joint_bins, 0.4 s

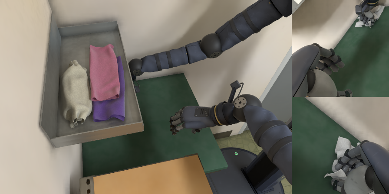R joints 35 16 -4 42 21 -38 -8, 676 -369 15, 5 0 -100, 99 -9 5, 17, tips 16 33 123, 21 64 125, 4 66 125, -12 65 121, -28 67 110. L joints 72 23 -103 111 21 -60 77, 477 -55 193, 14 -10 -99, -83 54 -17, 46, tips 15 -17 124, 21 -77 125, 4 -77 126, -13 -78 122, -28 -80 109. Torso joints 918. Camera 713 286 818, -18 -62 -76, -96 28 -1

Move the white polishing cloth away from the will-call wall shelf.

128 128 128 128 128 128 128 0 129 138 125 128 123 126 128 126 127 128 126 128 128 126 128 128 128 128 128 128 128 128 121 128 128 128 128 128 128 128 128 128 128 128 128 128 128 128 128
